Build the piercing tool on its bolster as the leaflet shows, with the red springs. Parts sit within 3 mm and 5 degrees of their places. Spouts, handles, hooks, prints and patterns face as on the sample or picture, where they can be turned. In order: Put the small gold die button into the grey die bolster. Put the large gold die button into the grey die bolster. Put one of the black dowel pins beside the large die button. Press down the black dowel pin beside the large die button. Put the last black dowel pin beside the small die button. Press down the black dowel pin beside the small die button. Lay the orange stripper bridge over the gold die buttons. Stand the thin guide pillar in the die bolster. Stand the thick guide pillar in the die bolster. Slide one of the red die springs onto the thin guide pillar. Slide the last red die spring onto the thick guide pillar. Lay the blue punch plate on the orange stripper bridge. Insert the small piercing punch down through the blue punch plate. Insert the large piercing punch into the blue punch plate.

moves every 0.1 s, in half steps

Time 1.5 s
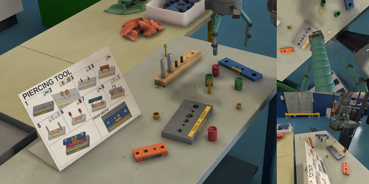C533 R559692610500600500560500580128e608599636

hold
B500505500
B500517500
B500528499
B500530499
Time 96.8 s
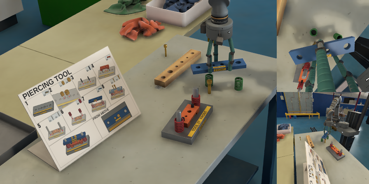C533 R559736650501600500579500561076e608630650

R451476426500452500500
R451476426500452503500
R453476425500452503500
R454474427501452502500
R451476426501452502500
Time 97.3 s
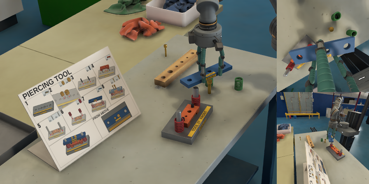C533 R546732630502600500543500590076e597632641

R450478427500454503500
R451480426500454503500
R450482425500454503500
R449490423500462503500
R451500426500474503500
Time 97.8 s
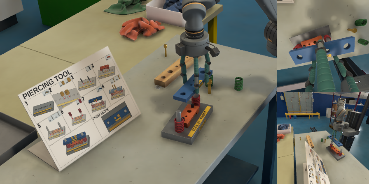C533 R532730610502600500502500600076e583637629

R466508448
R483512472500496503500
R495504494
hold
hold
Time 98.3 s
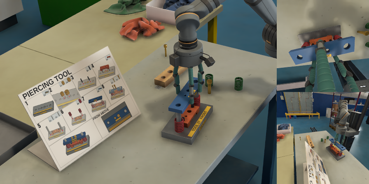C533 R527734603502600499496501600076e577640624

R503490500
hold
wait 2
R504488502501500504500
hold
R503488500501500502500
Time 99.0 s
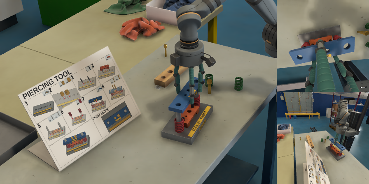C533 R527734603500600500497500600076e578639624

hold
hold
R504498499
R504506499
R504510499
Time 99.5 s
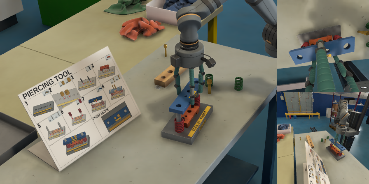C533 R527735603501600500496500600076e578640624

R503510500
R503514500
R501520502e491518502
R503524500e491518502
R503522500e492514499
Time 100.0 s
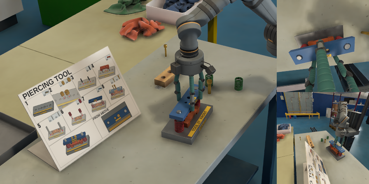C533 R527743603501600500496500600076e576644623

R503514500e495504497
R503508500
R503500500
hold
hold
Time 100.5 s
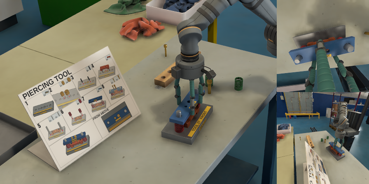C533 R527746603500600499496501600076e575644623

R503502500502500499519
R503500500
hold
hold
hold
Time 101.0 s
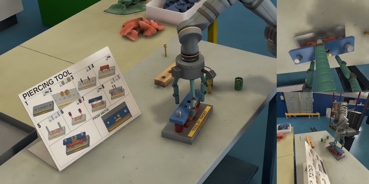C533 R527746603500600500496500600095e575645623

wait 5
R500500500
hold
hold
R497496500
R500482500e498482501
R500466500e500462500
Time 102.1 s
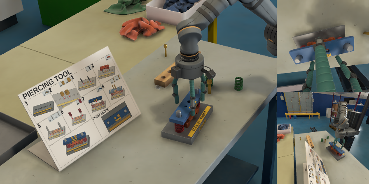C533 R527745603501600500496500600095e575643623

R500452500e500452500
R500450500e501454502
R500452500e501454502
R500464500e497458500
R500480500e496476498
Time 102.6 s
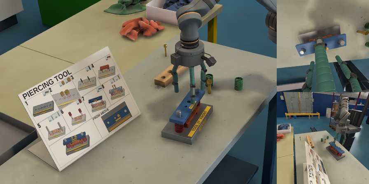C533 R527733603500600500496500600095e575631623

Re500492500
hold
hold
R500498503500500500460
R498500517500500500460
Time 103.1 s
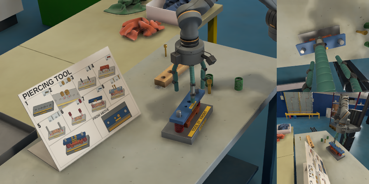C533 R527732603501600500496500600095e574630623

R494502538500500500460
R491506569500502500460
R488508591500504503460
R488508604501504504460
R486508608504506505500
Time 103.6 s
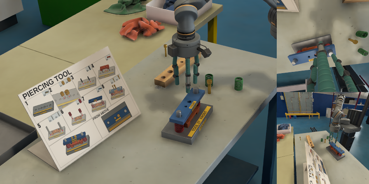C533 R525734622499600500498500600058e575630633

R486508608505506506500
R485510609505506506500
R486510608504506505500
R488510610504506505500
R485510609505506506500
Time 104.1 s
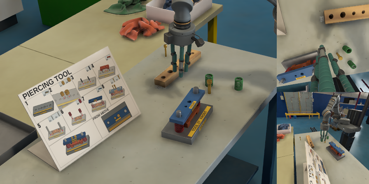C533 R521736651495600504504497600036e576632648

R485508609505506506500
R486508608505508506500
R486508611505508506500
R486510611505506506500
R485510609505506506500
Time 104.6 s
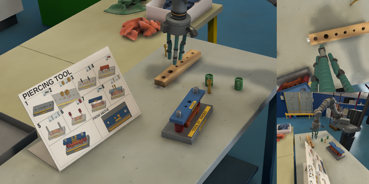C533 R518739681490599508510493599036e575636662

R485510609505506506500
R485508609505506506500
R486508608505506506500
R486508608505506506500
R485510609505506506500
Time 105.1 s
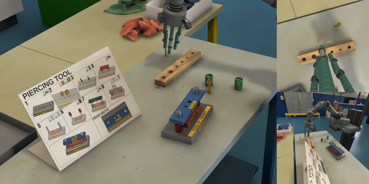C533 R514741710486598512516491598036e573645677

R485510609505506506500
R485510604504506505500
R486508595504504505500
R489506573
R493504549
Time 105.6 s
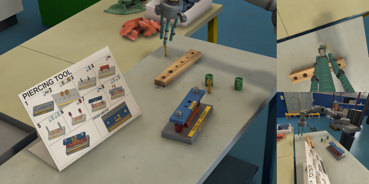C533 R511744736483598514521490597036e569661689

R495500522
hold
hold
hold
R498510501
